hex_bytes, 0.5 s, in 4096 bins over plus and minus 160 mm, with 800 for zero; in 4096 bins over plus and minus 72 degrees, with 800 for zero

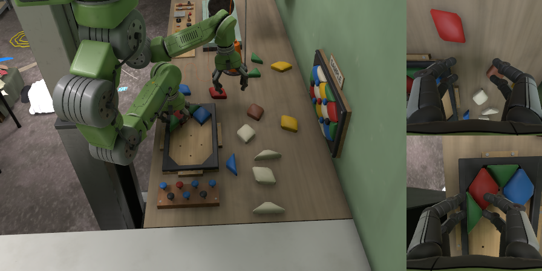R -160 872 1056, -2 93 36, 100 2 2, 34, tips 18 -25 147, 18 25 147, -18 23 146, -18 -23 146. L 52 834 1169, 10 99 0, 99 -10 2, 66, tips 18 41 147, 18 -41 147, -18 -41 147, -18 41 146. Base. Camera 1704, -4 68 73, 100 6 0

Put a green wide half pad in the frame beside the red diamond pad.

7FC800827800800800B8F80080080080080080080082980F8007DD803800800800800800800794800800800800800800800800800800800800800800800
